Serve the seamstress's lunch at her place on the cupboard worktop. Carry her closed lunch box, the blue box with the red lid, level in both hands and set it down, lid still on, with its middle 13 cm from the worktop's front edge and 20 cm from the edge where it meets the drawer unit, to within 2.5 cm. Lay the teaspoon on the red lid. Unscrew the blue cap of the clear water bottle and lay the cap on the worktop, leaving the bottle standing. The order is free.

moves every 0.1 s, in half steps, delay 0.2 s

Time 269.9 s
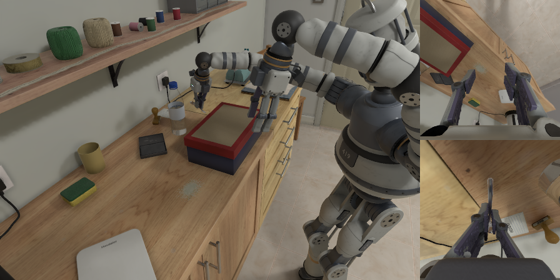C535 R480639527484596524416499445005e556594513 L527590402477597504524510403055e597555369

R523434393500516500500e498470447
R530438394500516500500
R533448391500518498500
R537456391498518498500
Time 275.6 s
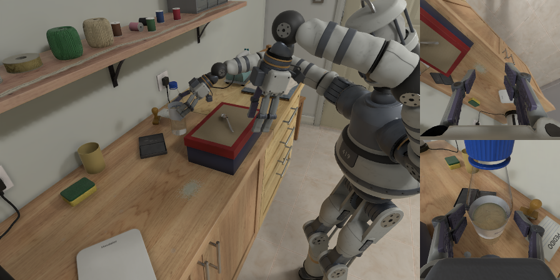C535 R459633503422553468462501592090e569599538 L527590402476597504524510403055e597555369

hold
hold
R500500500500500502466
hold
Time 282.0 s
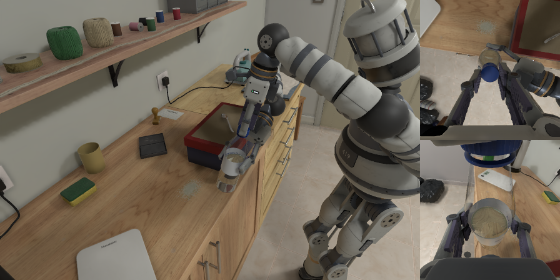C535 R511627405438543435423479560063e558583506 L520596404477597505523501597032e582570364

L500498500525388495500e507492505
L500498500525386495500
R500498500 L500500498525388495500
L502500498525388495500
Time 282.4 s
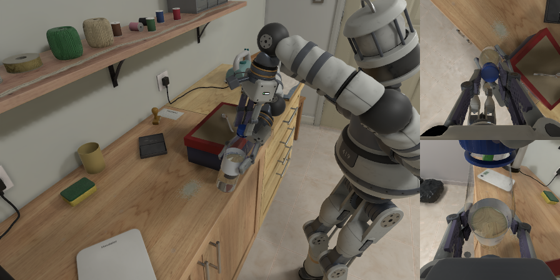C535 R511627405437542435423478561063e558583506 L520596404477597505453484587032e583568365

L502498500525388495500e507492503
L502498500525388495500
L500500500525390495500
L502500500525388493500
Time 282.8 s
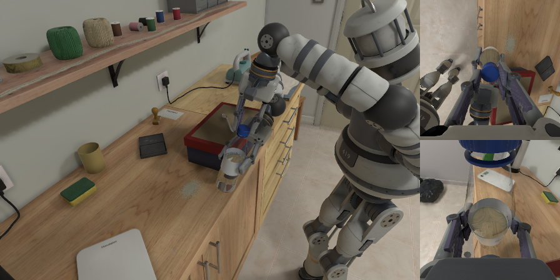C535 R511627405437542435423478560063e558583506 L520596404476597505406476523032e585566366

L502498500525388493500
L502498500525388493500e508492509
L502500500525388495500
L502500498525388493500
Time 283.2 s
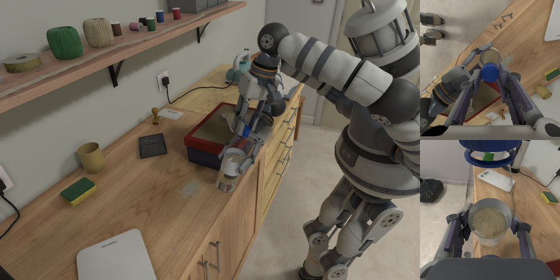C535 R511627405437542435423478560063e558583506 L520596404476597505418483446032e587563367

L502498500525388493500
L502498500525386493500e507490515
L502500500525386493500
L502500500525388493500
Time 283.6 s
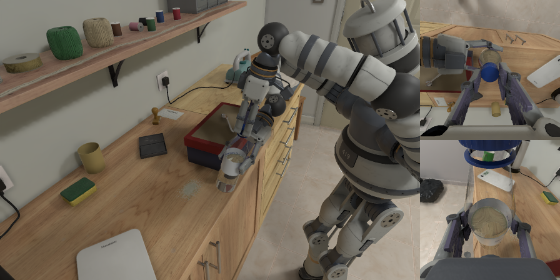C535 R511627405437542435423478560063e558583506 L520596404476597505481501402032e589561369

L504500499525388493500
L504500499525388493500e509490514
L502500500525388493500
L502500500525388493500
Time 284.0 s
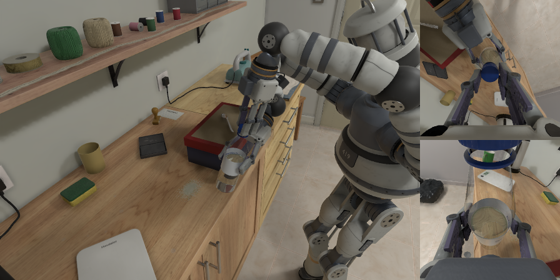C535 R511627405437542435423478560063e558583506 L520596404476597505557519420032e592559372

L502498500525388493500
L504498501525388493500e507492517
L504496499525388493500
L502496500525390495500
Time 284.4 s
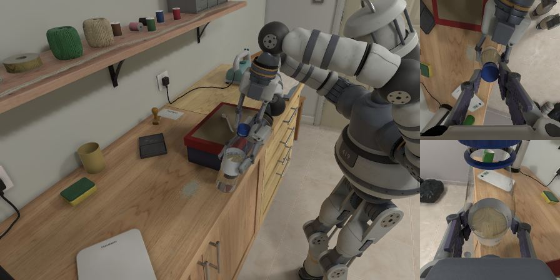C535 R511627405436542435424478561063e558583506 L520595404477597504596524487032e594557375

L500498500524408495500
L500496500518430496500
L500496500510462498500
L502498500502486502500
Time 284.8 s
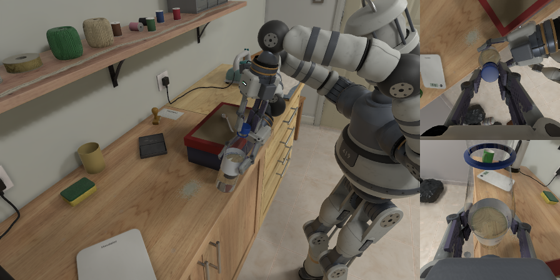C535 R511627405437542435423478561063e559583506 L520595404477597505584517552032e595556379

hold
L500500500500500500500
hold
hold
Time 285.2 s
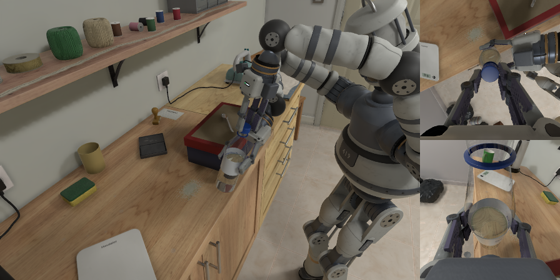C535 R511627405437542435423478561063e559583506 L521595404476597504580517558032e596555379

hold
L506482499
L514468497
L539466492
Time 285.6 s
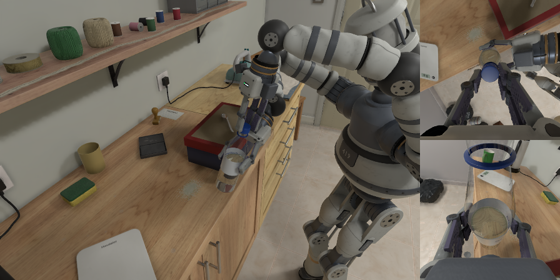C535 R511627405437542435423478561063e559583506 L520595404477597505580516558032e595555379

R500496502 L563476487e557468470
R494488509500502500500 L567486487e558472464
R481478518500504498500 L551496490e536486458
R460464535497508496500 L520512496501498496500e506502468
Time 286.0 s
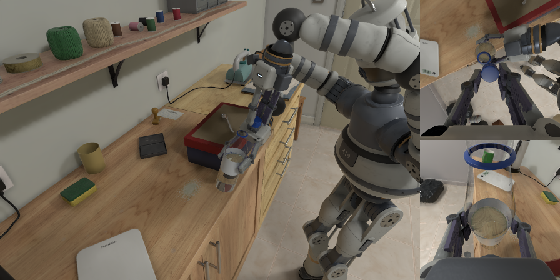C535 R511626405437542435424478561063e559583506 L531588402476597505580517558032e605550375

R444444548498510498500 L490526502501496496500
R438442555499510496500 L465558509503492493500
R436436558497510496500 L450576514503488495500
R436436558497512496500 L440590514503486495500
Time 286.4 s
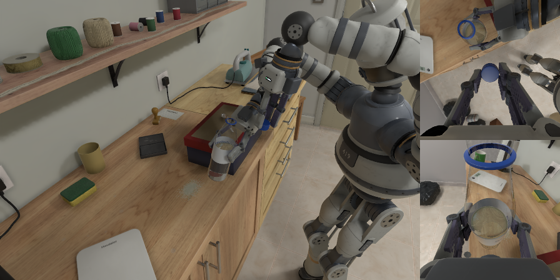C535 R501618414434544438426481565063e564576510 L530594402479598505579514560032e603551372

R436436558498514498500 L434598515505484493500
R434436558498514498500 L432600516505484493500e426554519
R433440562497512496500 L432602516505484495500
R435448570497512495500 L432602516505484495500
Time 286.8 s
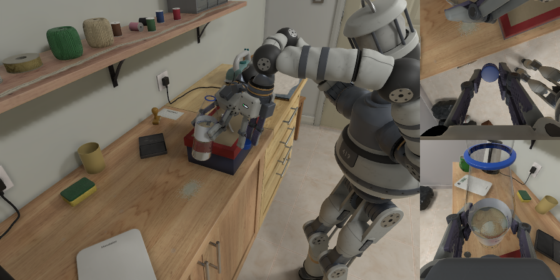C535 R488605426431544443432485571063e569570511 L518613405484599506572508569032e589560377

R436458578497514495500 L434602515503484495500
R436470588497516496500e486530523 L436600515503486495500e460548522
R439484594497516496500 L440596514503486495500e440600535
R443506601497516495500 L451586512501490494500
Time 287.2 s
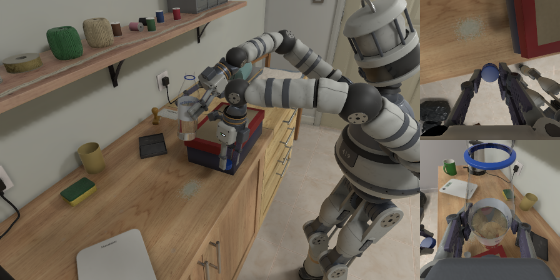C535 R475596442428546449438489578063e567575516 L505634408488599507565503576032e576575383

R445532603496516493500 L465588507501492494500
R458534606495516497500 L480560504
R475544607497516495500 L494548501
R479564608497514495500 L498542500
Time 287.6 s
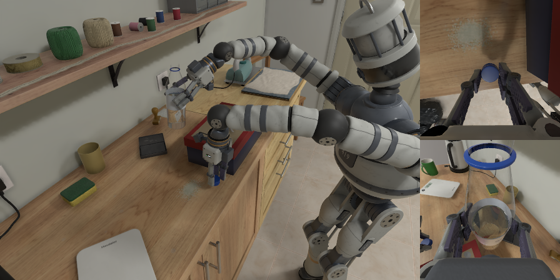C535 R464600463424548456446493584063e566581522 L497650410491599507560500580032e568591387

R478572604497514495500 L496534501
R482574604499514494500 L500516500
R486570601499514494500 L502504500
R486572595499512494500e502546530
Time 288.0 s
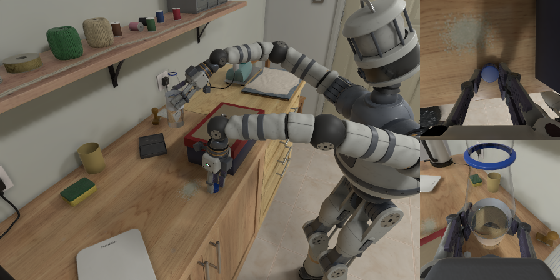C535 R460614484422550462455497589063e568589530 L497656410490599507560500580032e567593387

R486572584497512495500
R491560557
R495546527500504498500
R500532508
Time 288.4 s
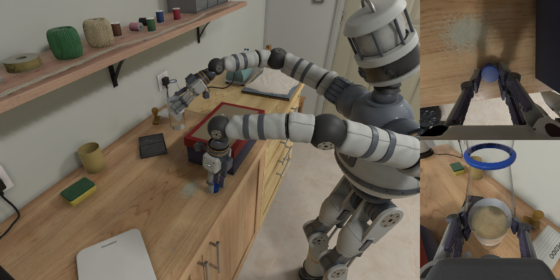C535 R457628501421552467461500592063e568597536 L497656410490599507560500580032e567593387

R500522502
R502512500
hold
hold
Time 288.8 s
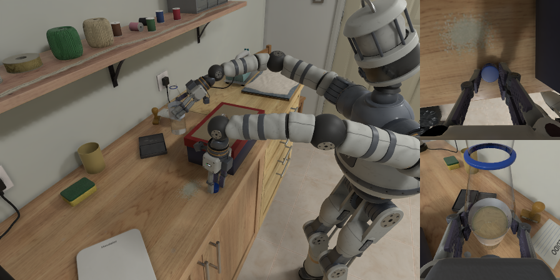C535 R457634502421553468462500592063e568599536 L497656410490599507560500580032e567593387

L500500500500500500500
hold
R500500500
hold
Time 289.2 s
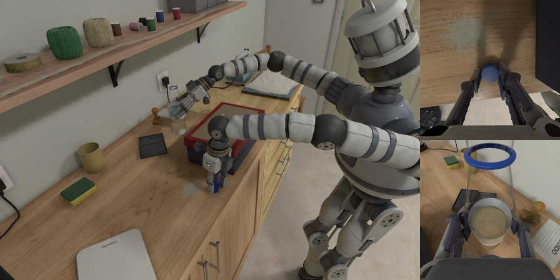C535 R457634502421553468462500592063e568599536 L497656410490599507560500580032e567593387

hold
hold
hold
hold
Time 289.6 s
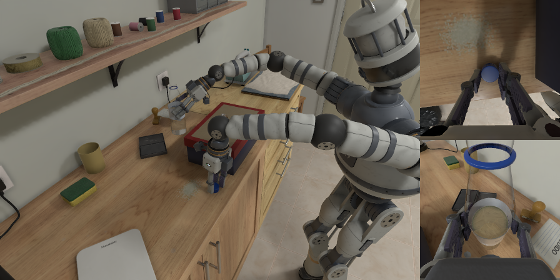C535 R457634502422553468462500592063e568599536 L497656410490599507560500580032e567593387

R500502500500500500528 L500500500500500500518
hold
hold
hold
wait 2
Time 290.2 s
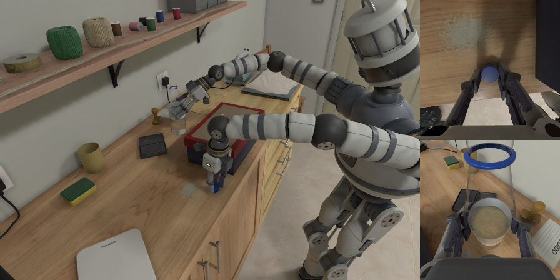C535 R457634502422553468462500592070e568599536 L497656410490599507560500580033e567593387

R502496502 L500496500
R513490505 L500484500
R529480511500500500507 L502464498500500500507
R551466520 L505438495
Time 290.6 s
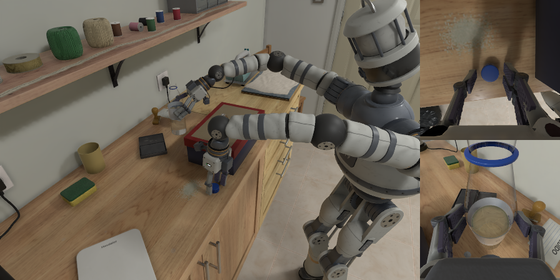C535 R457634503422553468462500592091e569599537 L497656410490599507560500580050e567593387

R567456527500500500511 L510420490500500500510
R571448529 L512410487
R566446525 L511410485500500498505
R546454517 L506428491
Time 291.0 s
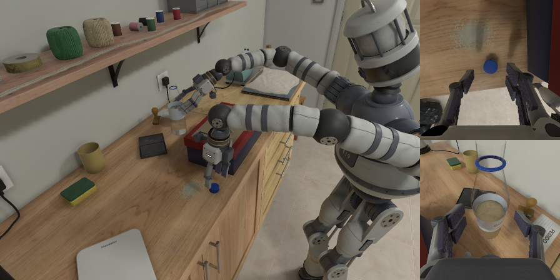C535 R466627506421552468462500593091e577596543 L498645409490599507560500580067e569589387

R525464511 L504452497
R509480504 L502480500
L502494500
hold
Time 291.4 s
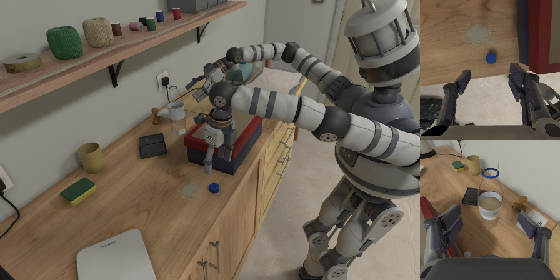C535 R476618510421553468462500593102e586594549 L499629407490599507560500580072e569591391

hold
hold
hold
hold
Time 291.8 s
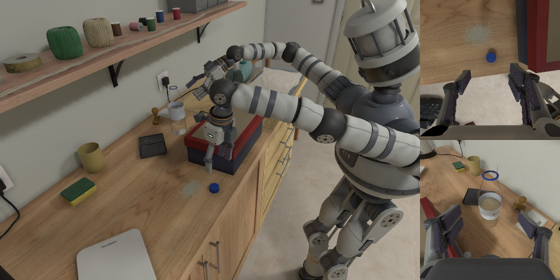C535 R477617510421553468462500593102e586594549 L499628407490599507560500580072e568591391

hold
hold
hold
hold
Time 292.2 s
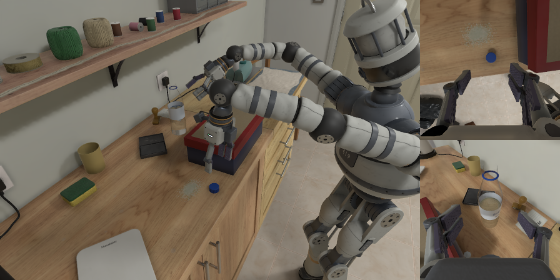C535 R477617510421553468462500593102e586594549 L500628407490599507560500580072e568591391

hold
hold
hold
hold
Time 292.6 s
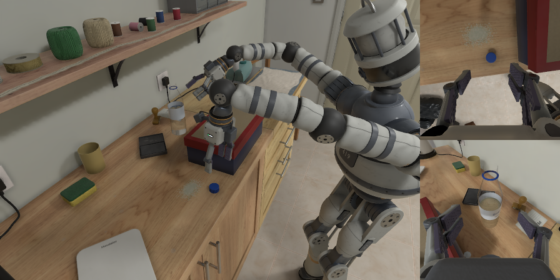C535 R477617510421553468462500593102e586594549 L500628407490599507560500580072e568591391

done
